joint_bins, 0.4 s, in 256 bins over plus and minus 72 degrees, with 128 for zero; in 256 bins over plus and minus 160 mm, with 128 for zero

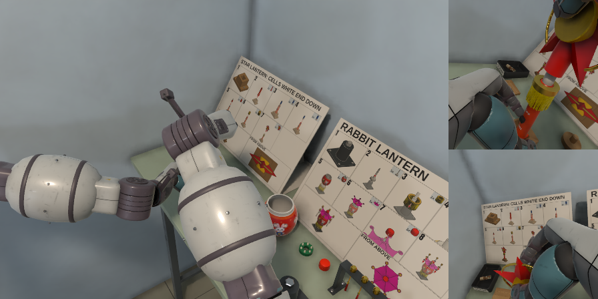R joints 51 13 -45 103 6 -73 95, 769 118 248, 33 62 -71, 88 -47 0, 28, tips 22 32 153, 30 80 155, 6 80 154. L joints 59 43 -79 100 -5 -57 149, 765 127 60, 56 -52 -65, -68 -73 0, 28, tips 21 -25 154, 22 -91 155, 8 -54 93. Torso joints 546. Base. Camera 156 -290 770, 69 39 -61, 49 -87 0

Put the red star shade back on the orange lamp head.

129 127 128 126 128 128 127 27 128 128 128 128 128 128 128 128 128 128 128 128 128 128 128 128 59 128 128 128 128 128 128 128 128 128 128 128 128 128
